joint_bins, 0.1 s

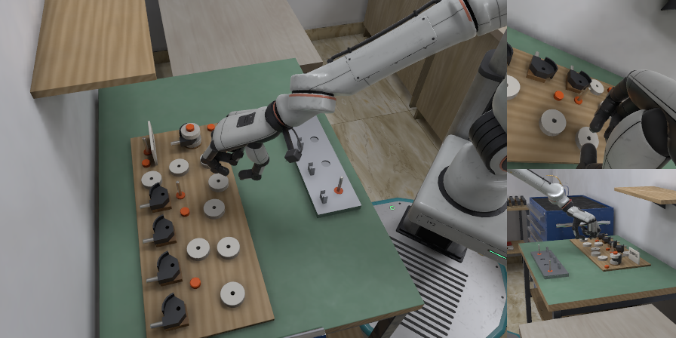R joints 53 6 117 -36 21 35, 412 -486 84, 4 -8 -100, 39 -92 9, 8, tips 25 45 155, 25 87 156, 9 61 105, -14 58 93, -31 56 84. Torso joints 384. Base. Camera 889 -112 827, -53 -36 -77, -55 84 -1

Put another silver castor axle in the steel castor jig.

124 138 116 112 143 147 15 128 128 128 128 128 128 128 128 128 128 128 128 128 128 128 128 128 128 128
